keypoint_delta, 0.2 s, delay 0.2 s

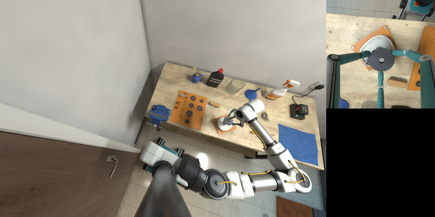R 513 959 267, 0 100 0, -73 0 68, 64, tips 0 -35 199, 34 21 200, -34 20 200. Base. Camera 1096, -1 93 36, 100 1 0

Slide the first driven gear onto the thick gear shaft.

R504503500491499511512500489t500511498i481491497m519489496
